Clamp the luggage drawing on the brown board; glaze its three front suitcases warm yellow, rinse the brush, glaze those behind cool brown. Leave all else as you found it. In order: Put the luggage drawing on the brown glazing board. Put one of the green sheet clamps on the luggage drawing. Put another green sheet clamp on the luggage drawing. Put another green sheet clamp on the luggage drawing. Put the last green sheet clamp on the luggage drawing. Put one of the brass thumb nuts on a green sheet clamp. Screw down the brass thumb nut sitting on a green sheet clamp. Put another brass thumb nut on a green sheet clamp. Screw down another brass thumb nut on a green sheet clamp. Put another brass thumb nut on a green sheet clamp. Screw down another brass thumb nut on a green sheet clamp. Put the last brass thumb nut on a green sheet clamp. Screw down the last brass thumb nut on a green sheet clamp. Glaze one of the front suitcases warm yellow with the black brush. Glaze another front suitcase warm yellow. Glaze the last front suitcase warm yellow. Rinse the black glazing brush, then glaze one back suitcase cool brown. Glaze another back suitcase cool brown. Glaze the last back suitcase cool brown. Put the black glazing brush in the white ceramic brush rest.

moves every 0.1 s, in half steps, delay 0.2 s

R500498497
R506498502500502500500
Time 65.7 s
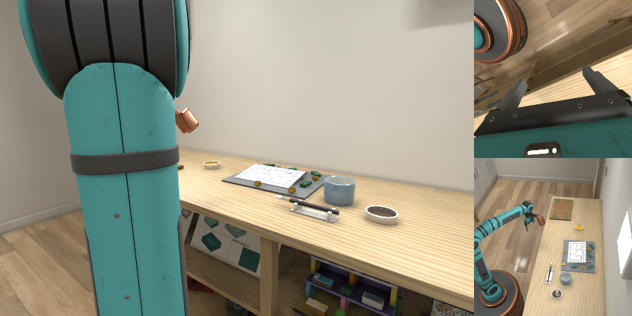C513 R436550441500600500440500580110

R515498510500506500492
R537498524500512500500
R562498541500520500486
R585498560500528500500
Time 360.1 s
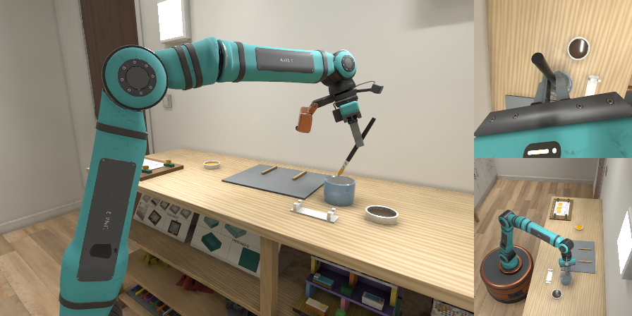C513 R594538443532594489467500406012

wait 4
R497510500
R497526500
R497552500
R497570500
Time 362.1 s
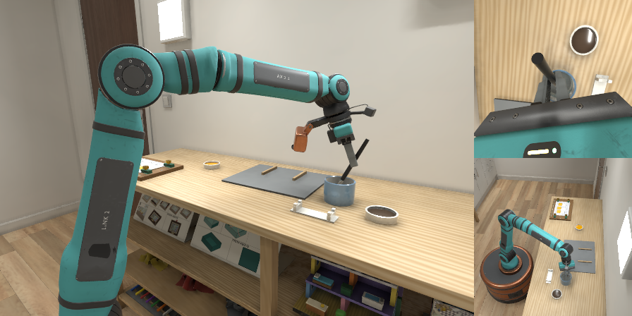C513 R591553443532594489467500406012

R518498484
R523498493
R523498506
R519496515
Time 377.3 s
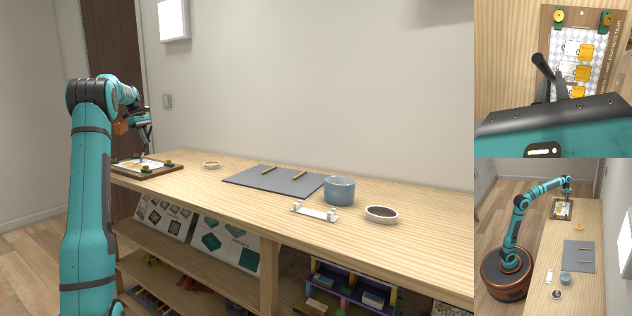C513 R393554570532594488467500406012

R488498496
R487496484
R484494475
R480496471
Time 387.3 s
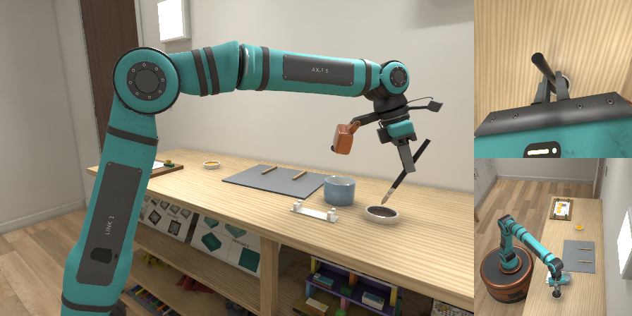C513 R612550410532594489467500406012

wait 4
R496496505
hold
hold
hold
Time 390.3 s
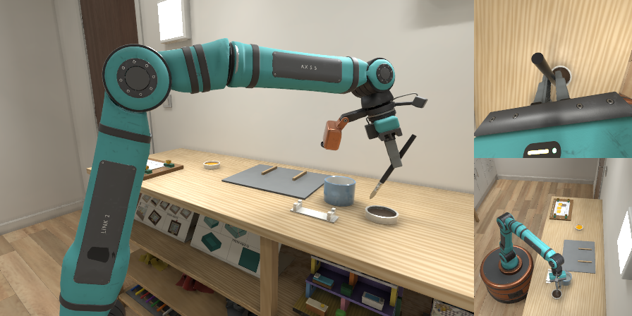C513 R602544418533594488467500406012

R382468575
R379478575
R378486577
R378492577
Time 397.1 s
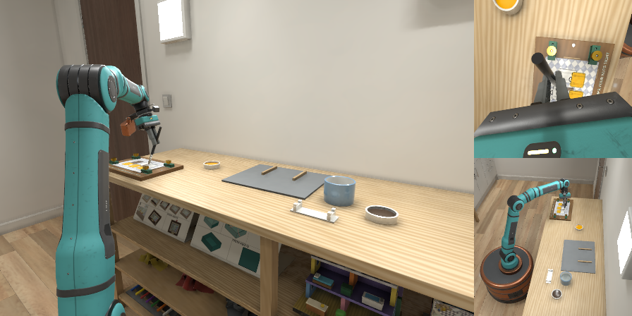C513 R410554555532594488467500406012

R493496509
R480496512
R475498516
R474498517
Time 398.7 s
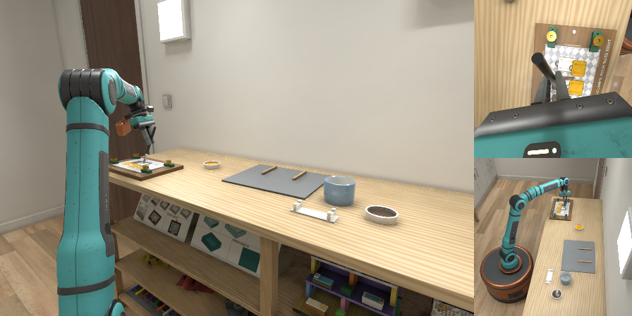C513 R401554558532594489467500406012

R485498480
R496496482
R509496482
R522496479
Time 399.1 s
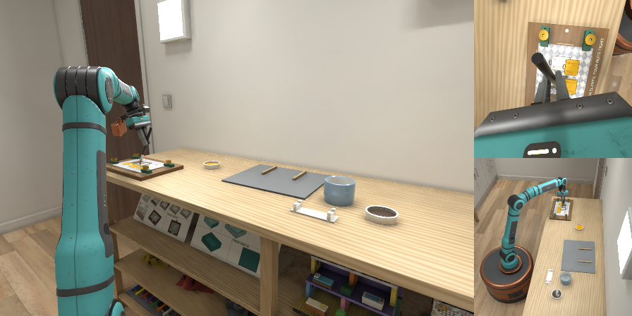C513 R398554555532594489467500406012

R530498475
R531498474
R526496477
R513496490
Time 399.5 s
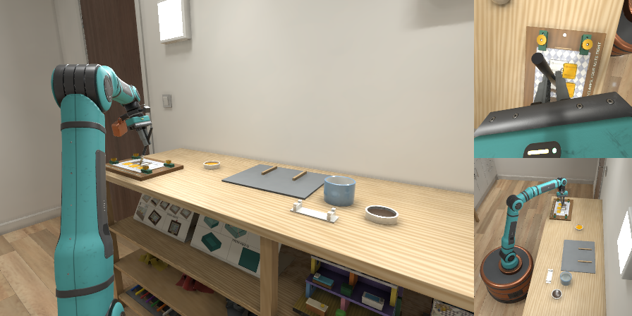C513 R401554551532594488467500406012

R503496505
R503498515
R508498516
R515496517
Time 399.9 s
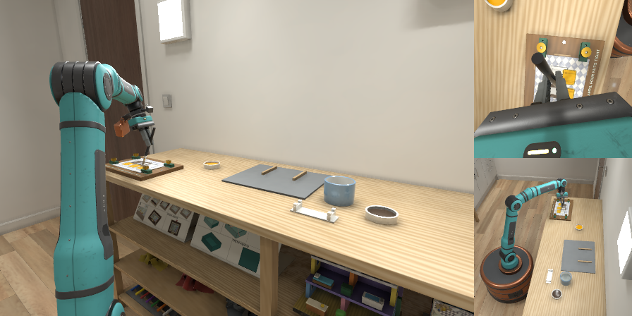C513 R404554550532594489467500406012

R516496518
R520496520
R520498520
R518498519
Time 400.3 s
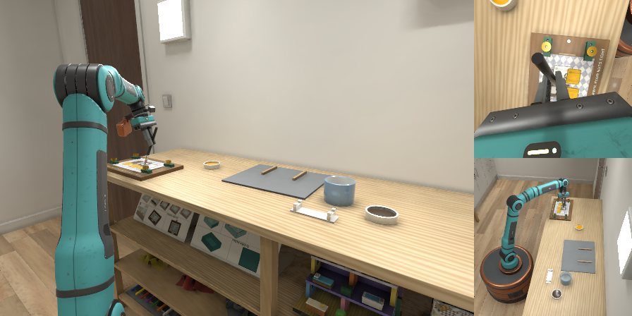C513 R406554554532594488467500406012

R515496517
R502496517
R489496514
R482498504
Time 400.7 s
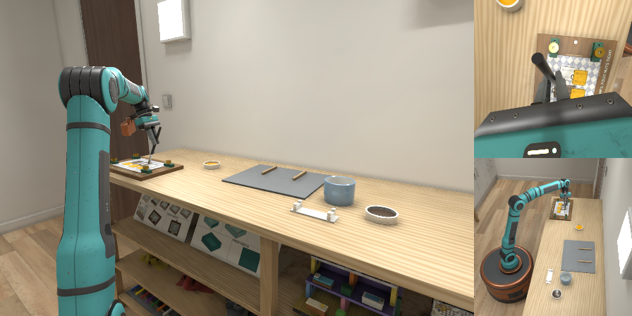C513 R409554557532594488467500406012

R482498491
R483496479
R483496474
R483496474
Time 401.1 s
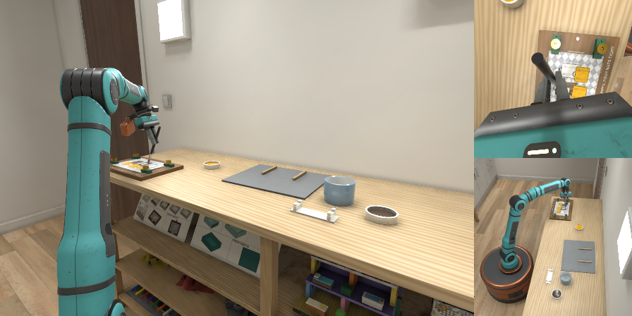C513 R406554558532594488467500406012

R483496474
R484496475
R485498478
R480498490
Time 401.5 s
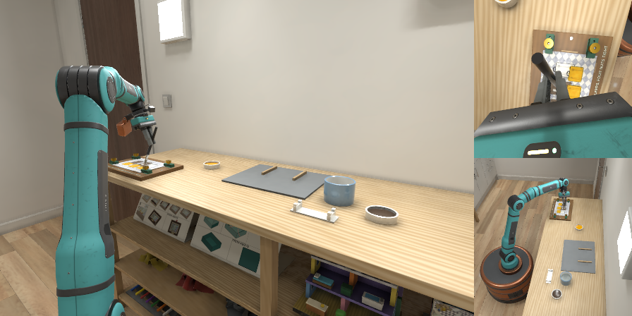C513 R404554554532594489467500406012

R479496504
R487496513
R503498515
R515498517
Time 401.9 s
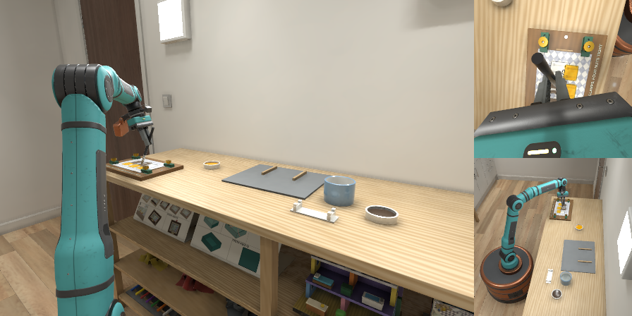C513 R400554553532594489467500406012

R519496518
R518496519
R517496521
R515496520
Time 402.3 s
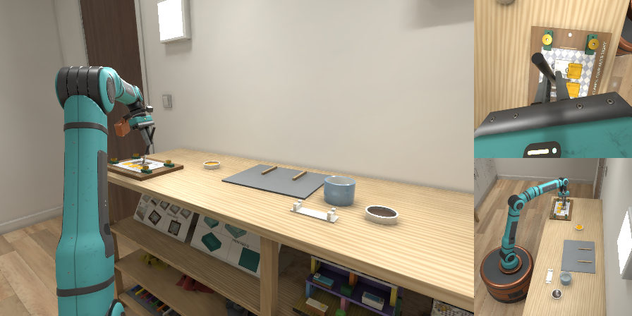C513 R403554557532594488467500406012

R513496516
R510490510
R506484502
hold
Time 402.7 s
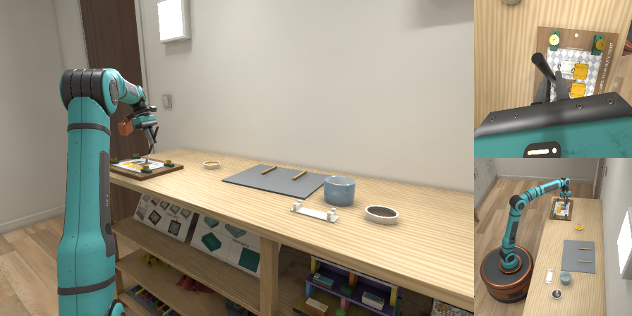C513 R405554560532594488467500406012

R500490497
hold
hold
hold
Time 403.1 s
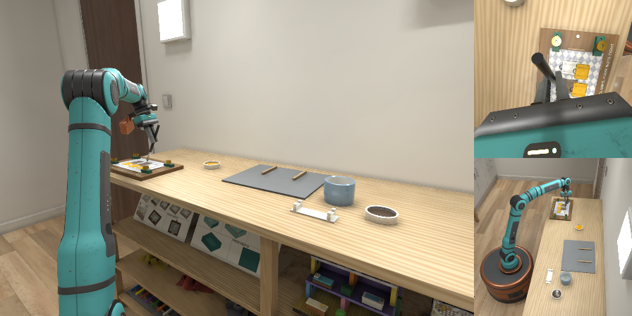C513 R405552560532594488467500406012

R501484496
R503472492
R519460482
R540458468
R569460448
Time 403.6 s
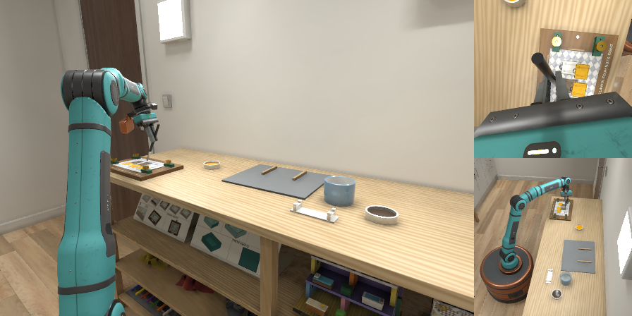C513 R406551560532594489467500406012

R592464432
R606466421
R612468416
R614472414
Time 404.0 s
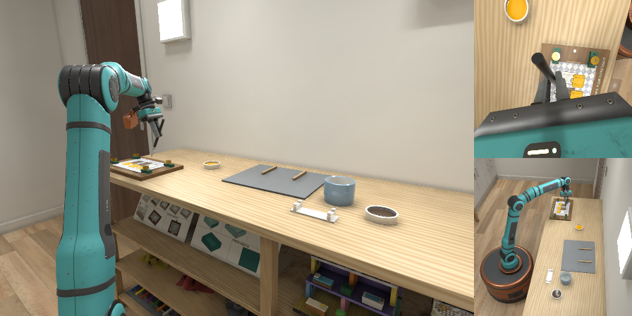C513 R418544552532594489467500406012

R615474412
R617480414
R617484414
R617490414
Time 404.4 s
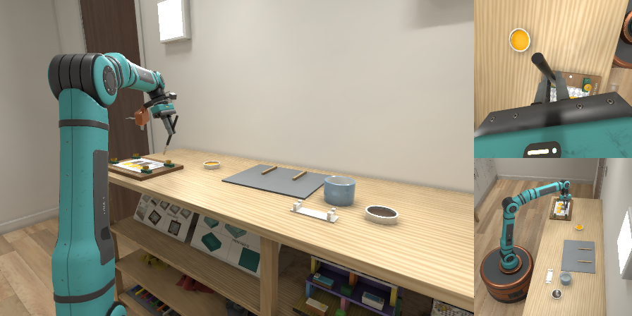C513 R437540538532594489467500406012

R617492414
R616494411
R618494412
R618496412
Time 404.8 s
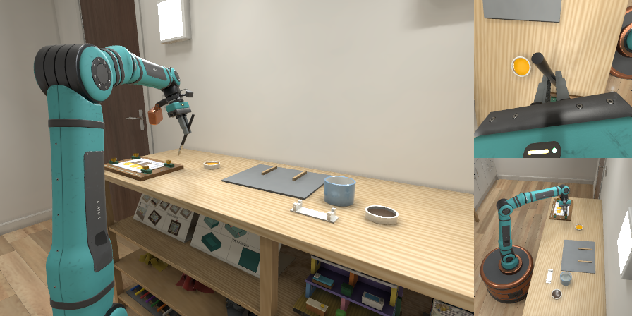C513 R456538524532594489467500406012

R618496412
R618496412
R616496411
R617496414
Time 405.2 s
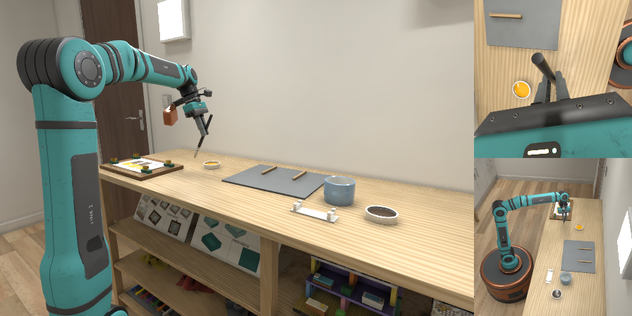C513 R476538509532594489467500406012

R617496414
R618496412
R618496412
R618496412
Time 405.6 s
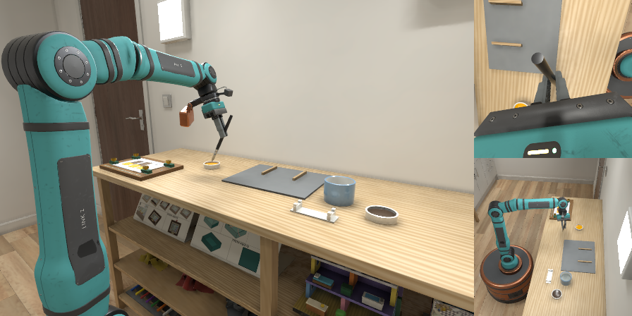C513 R493538497532594489467500406012

R618496412
R618496412
R619496413
R619496413
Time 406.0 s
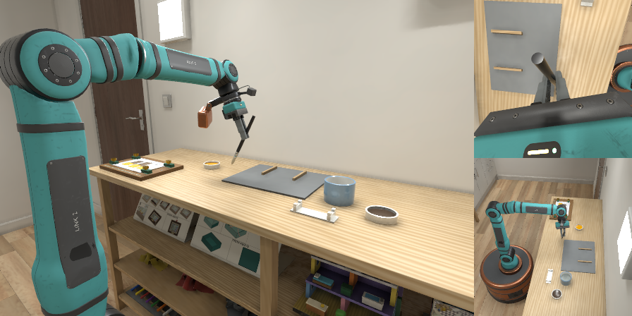C513 R515538481532594489467500406012

R618496415
R617496414
R618496415
R619496413
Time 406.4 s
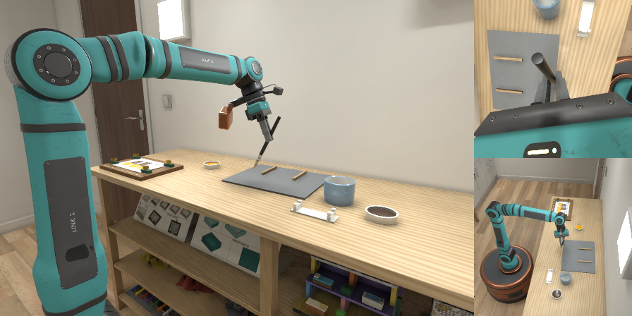C513 R535538466532594489467500406012

R619498413
R619498413
R618496415
R618498415
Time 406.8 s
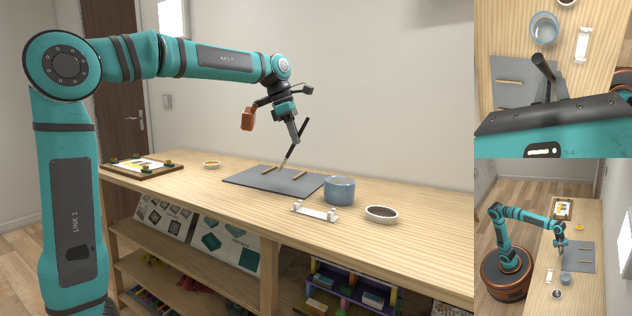C513 R555538452532594489467500406012

R618496415
R619498413
R618496415
R618500415
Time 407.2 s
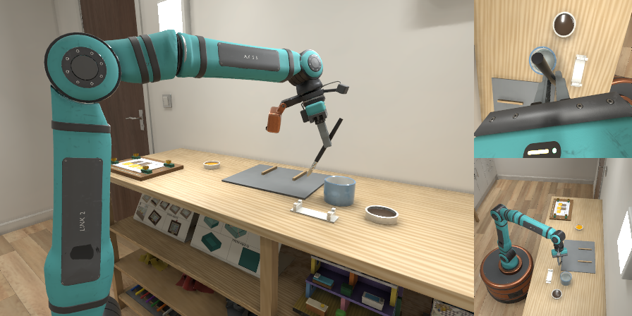C513 R572538439532594489467500406012

R617504416
R614514417
R609524420
R592540432
